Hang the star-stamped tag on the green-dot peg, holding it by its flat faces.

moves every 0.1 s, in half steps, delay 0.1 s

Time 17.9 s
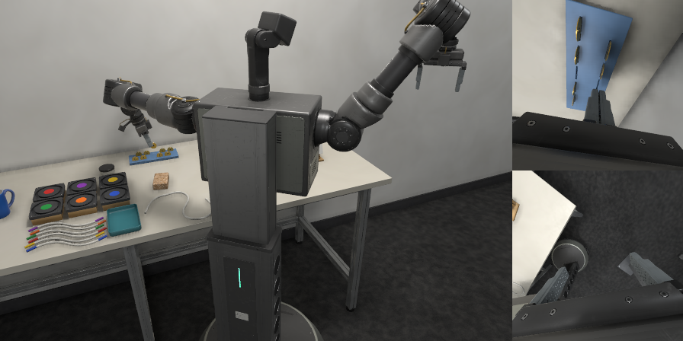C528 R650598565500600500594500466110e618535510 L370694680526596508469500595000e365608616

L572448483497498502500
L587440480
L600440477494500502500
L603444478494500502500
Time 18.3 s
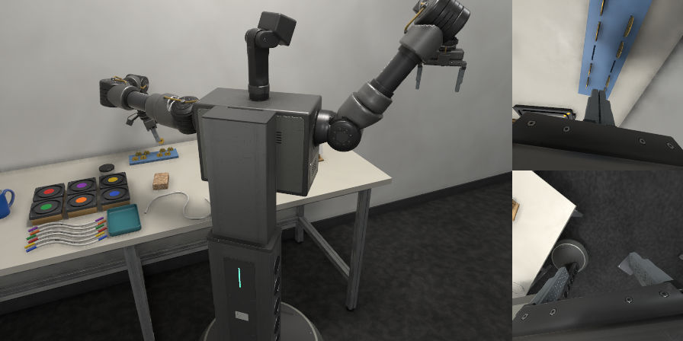C528 R650598565500600500594500466110e618535510 L383685677525597508468501595000e363607612

L603448478494500502500
L606450478494500502500
L606454478494500502500e527462530
L608458477494500502500e531454532
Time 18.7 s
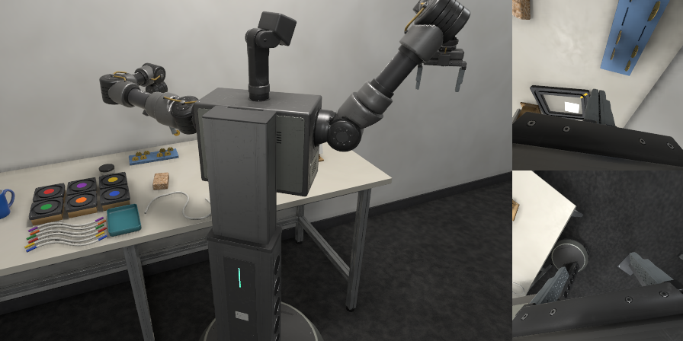C528 R650598565500600500594500466110e618535510 L405673672523597504468503595000e365603615

L610458477e539448536
L610462477494500502500e544450539
L612466476494500502500e554452545
L612468476494500502500e559456546
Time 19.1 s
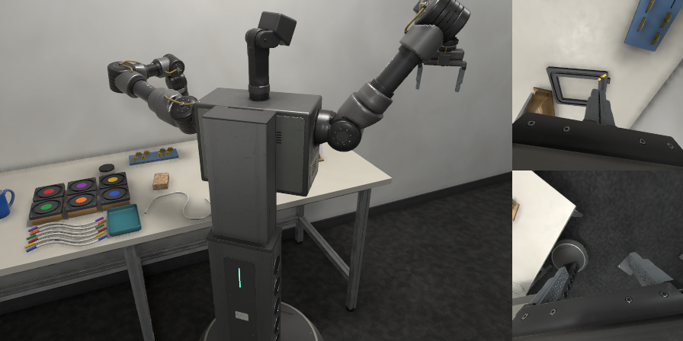C528 R650598565500600500594500466110e618535510 L427665668520598501468505594000e372593622

L612470479496500501500
L612472479496500501500
L613474478494500502500
L615476476494500502500
